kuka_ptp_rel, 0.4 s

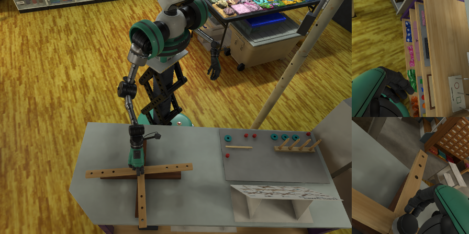R joints -3 29 36 93 16 -71 15, 371 -619 955, -1 0 -100, 69 -72 -1, 43, tips 15 18 124, 24 76 126, 7 76 126, -10 40 65, -21 39 58. L joints -53 25 21 132 65 -56 61, 238 217 946, 12 -90 -41, -59 -40 70, 52, tips 15 -13 124, 21 -80 125, 4 -81 125, -12 -80 121, -27 -83 110. Torso joints 410. Base. Camera 763 -928 2077, -34 49 -80, 76 65 8

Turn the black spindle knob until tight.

R: PTP_REL {A1 0.68, A2 13.37, A3 -1.11, A4 -17.91, A5 40.91, A6 -2.68, A7 -56.33}
R: GRIP(43.3)
R: SET_ring({ring_x 0.1, ring_y 0.0, ring_z 1.7})
R: SET_little({little_x -0.4, little_y -0.1, little_z 1.9})
L: PTP_REL {A1 -0.06, A2 0.03, A3 0.19, A4 0.23, A5 0.08, A6 -0.15, A7 0.15}
SET_torso({t1 -1.5})
